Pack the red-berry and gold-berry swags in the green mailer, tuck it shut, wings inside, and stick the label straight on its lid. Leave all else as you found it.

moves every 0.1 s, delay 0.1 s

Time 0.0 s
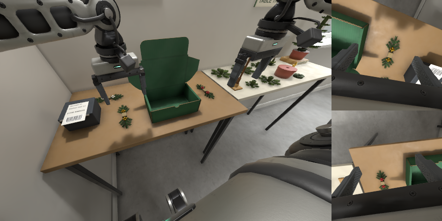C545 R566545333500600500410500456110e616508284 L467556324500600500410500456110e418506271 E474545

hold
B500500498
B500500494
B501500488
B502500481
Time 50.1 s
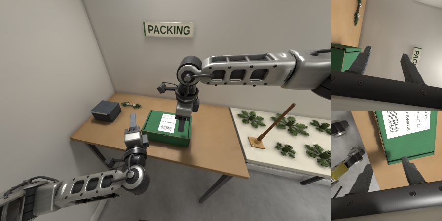C542 R516580323501600505521495598060e583516297 L468580327477500597500400500060e410587262 E503542

done
